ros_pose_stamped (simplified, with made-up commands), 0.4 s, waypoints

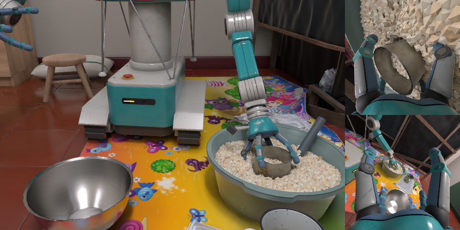R 462 -220 461, -12 99 -7, 97 10 -21, 126, tips 0 -73 123, 72 0 123, 0 72 123, -72 0 123. L 443 402 92, 59 22 -78, -26 -86 -44, 126, tips 0 70 122, 69 0 124, 0 -69 124, -71 0 122. Camera 1148 227 520, -92 -11 -39, -12 99 0
right_pose: {position: {x: 0.4615, y: -0.2204, z: 0.4606}, orientation: {x: -0.539, y: -0.494, z: -0.396, w: 0.555}}
right_gripper: {position: 0.1261}
right_thumb: {thumb_x: 0.0000, thumb_y: -0.0725, thumb_z: 0.1232}
right_index: {index_x: 0.0724, index_y: 0.0000, index_z: 0.1233}
right_middle: {middle_x: 0.0000, middle_y: 0.0724, middle_z: 0.1233}
right_ring: {ring_x: -0.0724, ring_y: 0.0000, ring_z: 0.1233}
left_pose: {position: {x: 0.4426, y: 0.4019, z: 0.0924}, orientation: {x: -0.922, y: 0.196, z: -0.281, w: 0.179}}
left_gripper: {position: 0.1258}
left_thumb: {thumb_x: 0.0000, thumb_y: 0.0704, thumb_z: 0.1217}
left_index: {index_x: 0.0688, index_y: 0.0000, index_z: 0.1236}
left_middle: {middle_x: 0.0000, middle_y: -0.0688, middle_z: 0.1236}
left_ring: {ring_x: -0.0707, ring_y: 0.0000, ring_z: 0.1222}

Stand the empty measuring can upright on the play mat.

right_pose: {position: {x: 0.4617, y: -0.2202, z: 0.4606}, orientation: {x: -0.539, y: -0.494, z: -0.396, w: 0.555}}
left_pose: {position: {x: 0.4413, y: 0.4018, z: 0.0885}, orientation: {x: -0.923, y: 0.196, z: -0.280, w: 0.178}}
left_gripper: {position: 0.1261}
left_thumb: {thumb_x: 0.0000, thumb_y: 0.0734, thumb_z: 0.1213}
left_index: {index_x: 0.0692, index_y: 0.0000, index_z: 0.1235}
left_middle: {middle_x: 0.0000, middle_y: -0.0692, middle_z: 0.1234}
left_ring: {ring_x: -0.0691, ring_y: 0.0000, ring_z: 0.1231}
